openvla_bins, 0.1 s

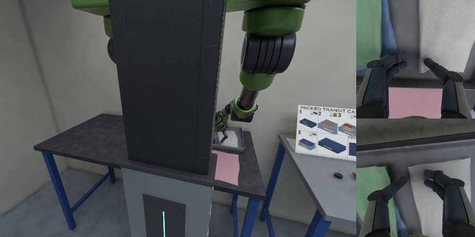R 325 80 1284, -1 81 58, 96 17 -22, 34, tips 0 -26 145, 12 25 147, -12 25 147. L 268 149 1111, 7 85 52, 96 8 -27, 34, tips 0 26 145, 12 -25 147, -12 -25 147. Base. Camera 577, 1 -93 -38

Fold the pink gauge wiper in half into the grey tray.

125 125 128 128 128 128 68 128 128 128 128 128 128 128 128 128 125 125 128 128 128 128 69 128 128 128 128 128 128 128 128 128 128 128 128
